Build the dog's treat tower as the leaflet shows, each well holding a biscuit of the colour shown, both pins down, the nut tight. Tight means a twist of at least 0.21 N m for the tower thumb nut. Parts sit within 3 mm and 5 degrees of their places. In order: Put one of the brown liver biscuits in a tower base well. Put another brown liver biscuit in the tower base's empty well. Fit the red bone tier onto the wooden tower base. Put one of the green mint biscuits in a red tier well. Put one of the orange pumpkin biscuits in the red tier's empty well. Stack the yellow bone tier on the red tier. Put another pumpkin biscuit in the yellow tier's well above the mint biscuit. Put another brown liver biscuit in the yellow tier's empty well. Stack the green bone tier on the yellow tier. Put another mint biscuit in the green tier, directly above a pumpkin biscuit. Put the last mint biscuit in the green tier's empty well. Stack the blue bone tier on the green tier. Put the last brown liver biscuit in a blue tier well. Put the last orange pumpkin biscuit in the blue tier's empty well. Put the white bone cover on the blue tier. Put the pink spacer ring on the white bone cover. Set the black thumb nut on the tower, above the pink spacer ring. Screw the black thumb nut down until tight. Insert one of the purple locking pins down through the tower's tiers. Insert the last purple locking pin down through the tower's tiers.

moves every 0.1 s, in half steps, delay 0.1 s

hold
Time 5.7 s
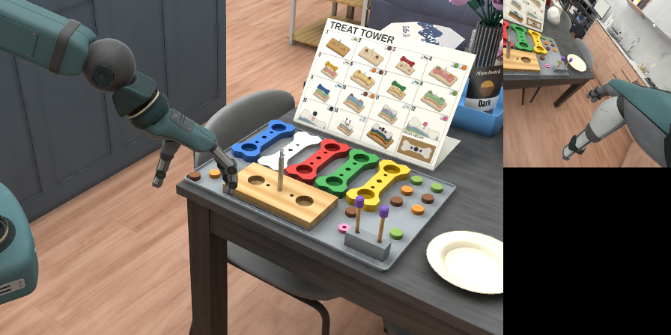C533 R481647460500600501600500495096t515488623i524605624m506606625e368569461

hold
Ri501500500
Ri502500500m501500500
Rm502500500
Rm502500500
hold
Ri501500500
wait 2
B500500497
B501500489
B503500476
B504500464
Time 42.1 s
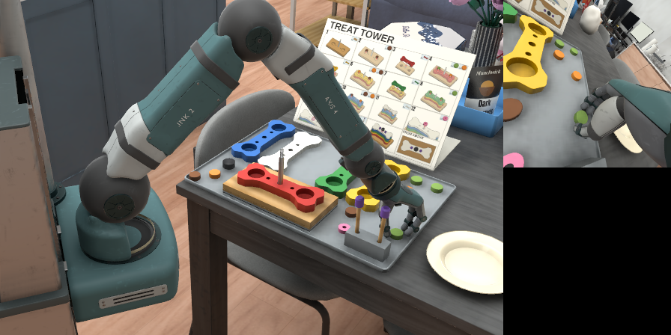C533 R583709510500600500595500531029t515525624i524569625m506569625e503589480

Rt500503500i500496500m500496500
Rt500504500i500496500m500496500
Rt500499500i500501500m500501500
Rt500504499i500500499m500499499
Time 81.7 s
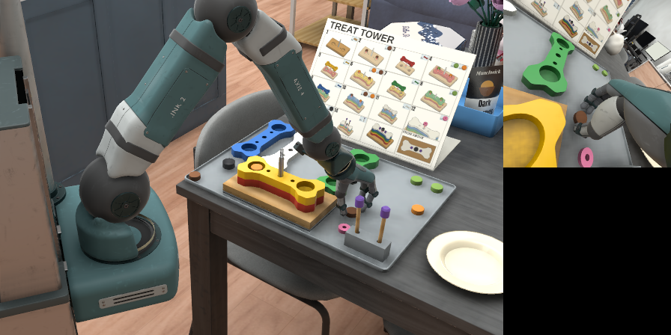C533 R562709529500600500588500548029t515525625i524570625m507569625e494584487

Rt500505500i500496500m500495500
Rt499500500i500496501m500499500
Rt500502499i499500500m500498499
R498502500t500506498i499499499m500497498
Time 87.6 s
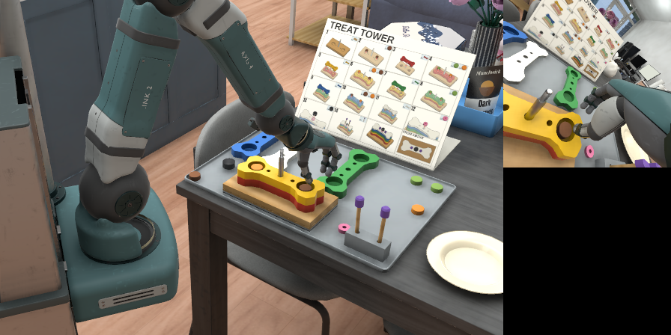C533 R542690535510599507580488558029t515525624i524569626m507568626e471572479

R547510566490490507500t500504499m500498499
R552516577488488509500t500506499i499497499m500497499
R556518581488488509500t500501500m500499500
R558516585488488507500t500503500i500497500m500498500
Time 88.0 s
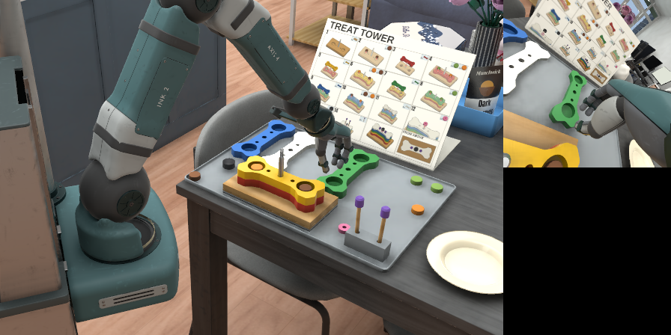C533 R551692546505600501577496564020t515530624i524565625m507565625e480577487

R556516585488488507500t500498500i500501500m500501500
R556516585488488507500t500498500m500501500
R556516585488488507500
R558518585488486507500
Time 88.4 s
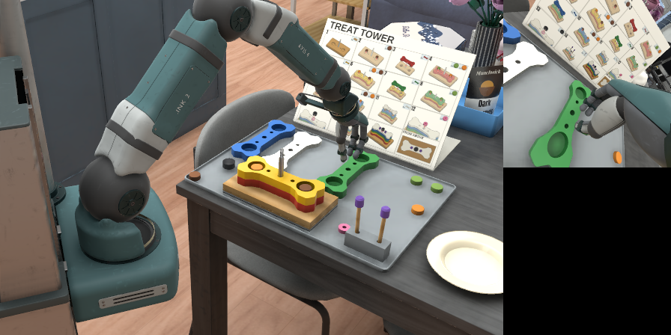C533 R564696566497599489569510571021t515529624i523565625m507564625e492589499

R558516583488486505500
R552514579490486504500
R545514568490486504500
R530518546494490502500
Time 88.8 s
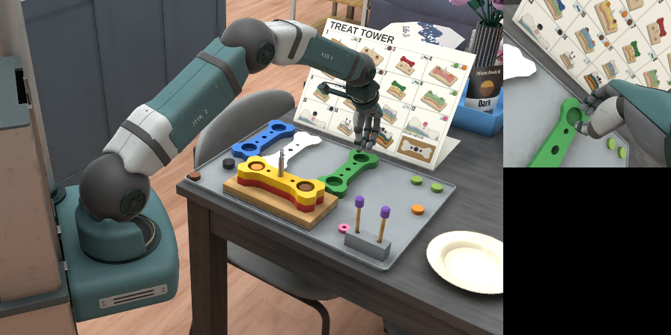C533 R576699583494598479561520577022t515529624i523565625m507565625e502608512

R517520523498496500500
R507510510
hold
hold
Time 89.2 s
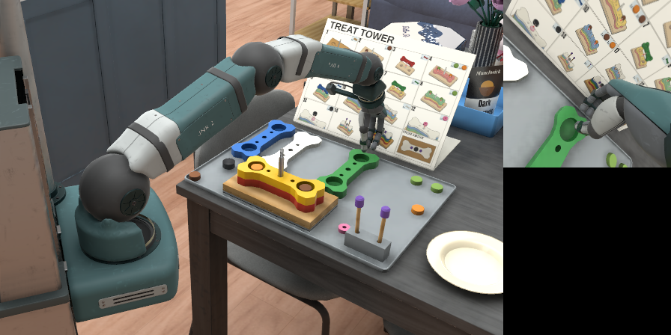C533 R579703588494597476558523578022t515529624i523565625m507565625e506621517

hold
hold
hold
R498514498
R498526496500498500500t500504500i500496500m500496500
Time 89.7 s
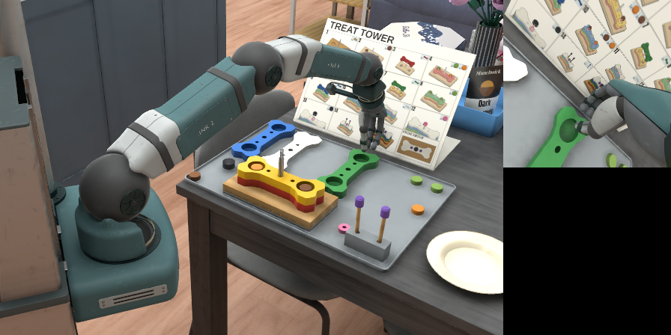C533 R579703588494597477558522578022t515529624i523565625m507565625e506621516

R498530496
R498524496500500500500t500504500i500496500m500495500
R498514498t500503500i500496500m499500500
Rt500503500i500501500m500501500
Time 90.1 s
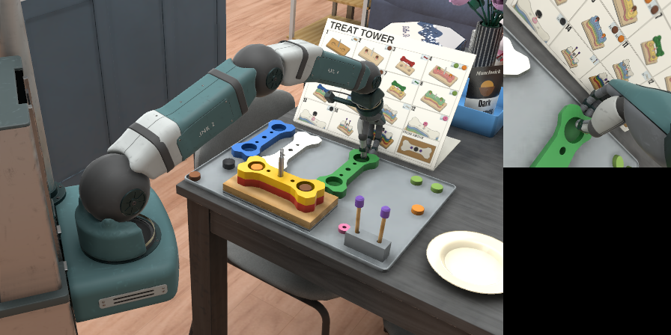C533 R579708587494597476558522578014t515532624i523562625m507561625e507623517

Rt500503500
Rt500503499i500498499m500498499
Rt501511496i499493498m500494498
Rt501513495i499492498m499492497
Rm499494498
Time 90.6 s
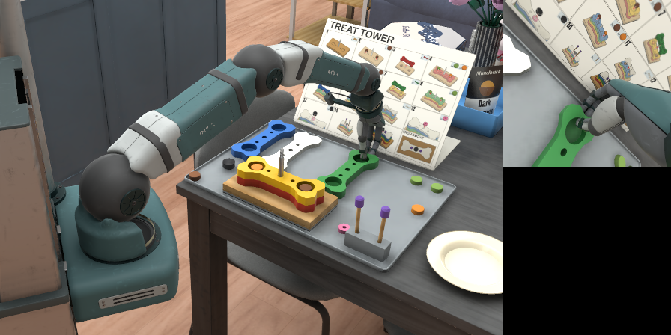C533 R578709587494597476558522578011t515535624i524560625m507560624e507623517

hold
Rt501513496
R500496500
R500478500
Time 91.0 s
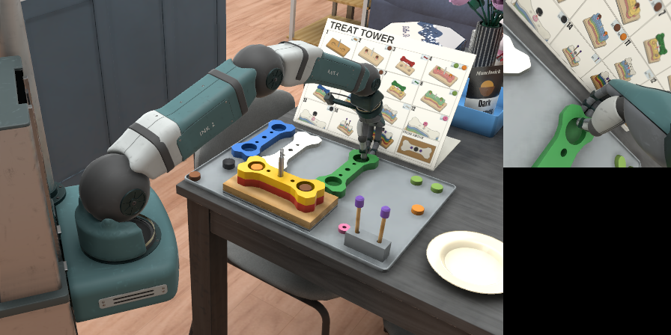C533 R578709587494597477558522578010t515535623i523559625m506559625e507623517

R500456498
R500430498
R500412498t501514495i499493498m500494498
R500400500t502516494i499492498m500493497
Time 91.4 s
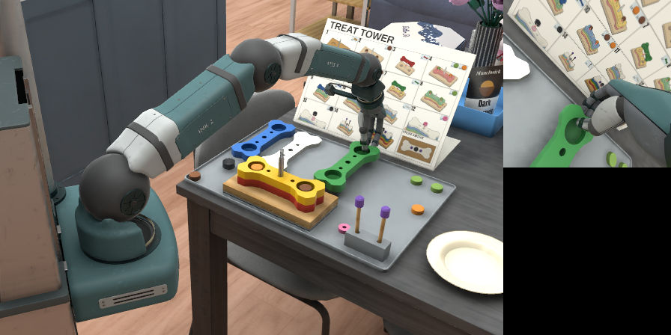C533 R578700587495597477558522578010t515535624i523559625m506559625e506619516

R496398498t502518493i499491497m500492496
R481402489t502519492
R463410478500498500500t501520492i498490496m499491496
R440436465i498490497
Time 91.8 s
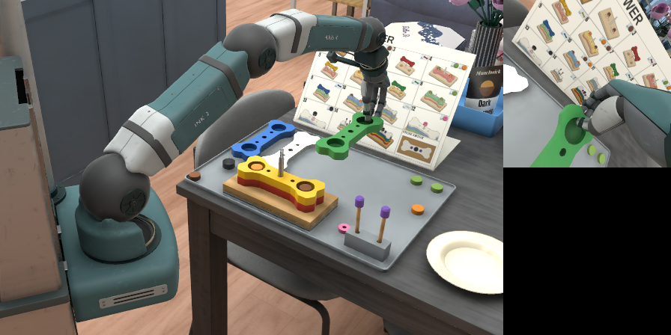C533 R577679586494597477558522579009t516535624i524559625m507559624e502610513

R422464456500498500500
R412484450500496500500
R408496447502496500500
R408500447502496500500
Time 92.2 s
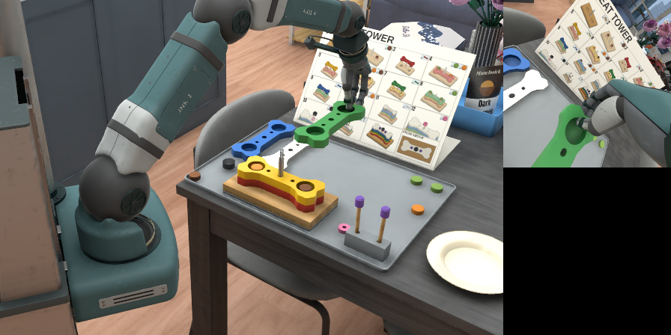C533 R564670579496597478557521580009t515535623i523559625m506559624e490590503

R408500449500496500500
R414500454500494500500
R426502458
R445506471500498500500
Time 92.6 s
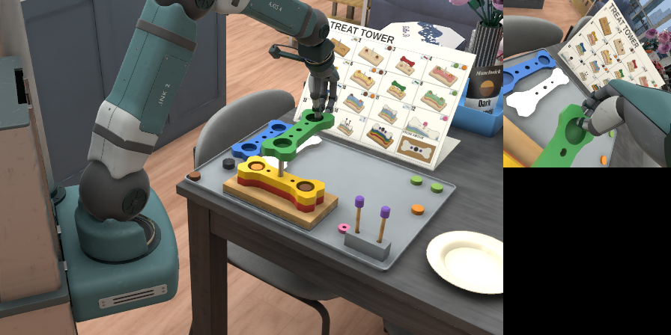C533 R542670566498598480554518582009t515535624i523559625m506559624e476577492

R465508482500498502500
R484506491
R496502498
hold
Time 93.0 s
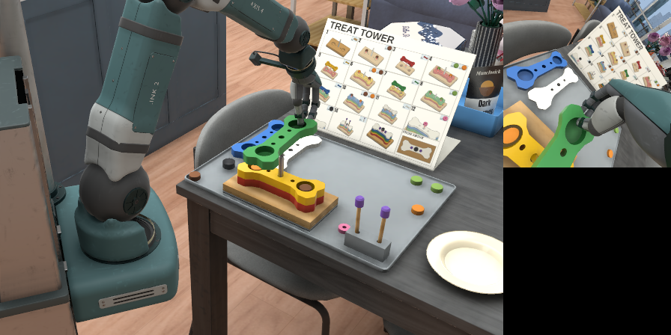C533 R534671562499598480553517583009t515535624i523559625m506559624e471574487

hold
hold
R504500498500502502500
R508500498502506502500
